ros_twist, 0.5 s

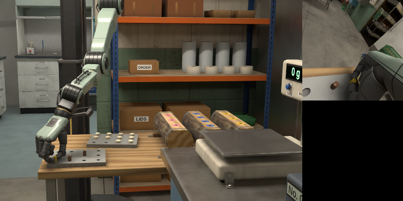R -60 -730 816, 0 0 -100, -54 -84 0, 2, tips 22 39 129, 24 68 131, 8 53 90, -14 48 80. Base. Camera 294 -2102 1302, 0 98 -18, 100 0 1

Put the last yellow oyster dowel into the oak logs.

twist: {linear: {x: 0.012, y: 0.004, z: 0.061}, angular: {x: 0.00, y: 0.00, z: 0.00}}
gripper: {position: 0.000}
thumb: {thumb_x: 0.002, thumb_y: 0.006, thumb_z: -0.001}
index: {index_x: 0.001, index_y: -0.006, index_z: -0.003}
middle: {middle_x: 0.000, middle_y: -0.001, middle_z: -0.014}
ring: {ring_x: 0.000, ring_y: -0.001, ring_z: -0.014}
cmd_vel: {linear: {x: 0.000, y: 0.000}, angular: {z: 0.000}}
